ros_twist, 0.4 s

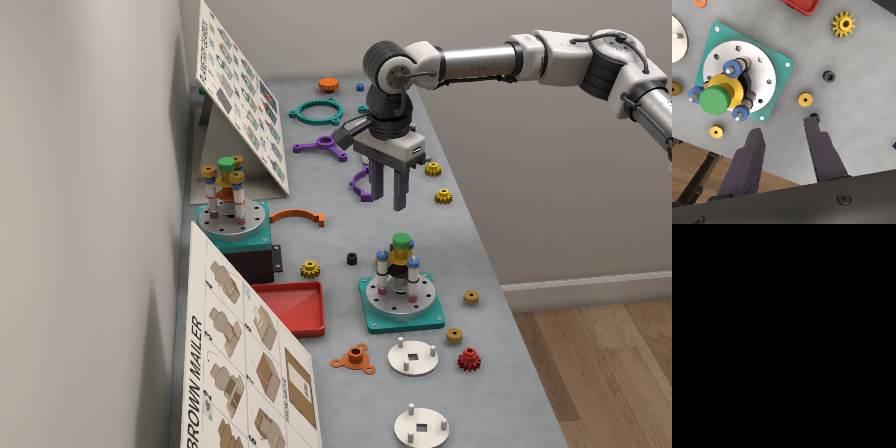R 683 -300 966, 0 0 -100, 62 -79 0, 38. Base. Camera 900 930 1740, -9 -83 -55, -99 12 -3

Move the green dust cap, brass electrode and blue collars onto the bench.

twist: {linear: {x: -0.009, y: 0.075, z: 0.000}, angular: {x: 0.02, y: 0.00, z: -0.71}}
gripper: {position: 0.038}
cmd_vel: {linear: {x: 0.000, y: 0.000}, angular: {z: 0.000}}
